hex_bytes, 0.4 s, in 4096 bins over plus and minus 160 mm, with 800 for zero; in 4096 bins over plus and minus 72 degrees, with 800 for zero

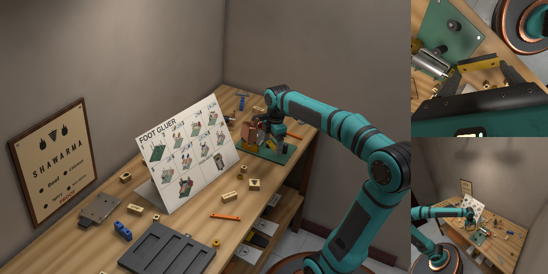R 283 1009 1357, 0 100 0, 38 0 -92, 87. Base. Camera 1110, 1 58 81, 100 -2 0

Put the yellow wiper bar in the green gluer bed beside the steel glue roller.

8203526857FC808B2C4F1800800800
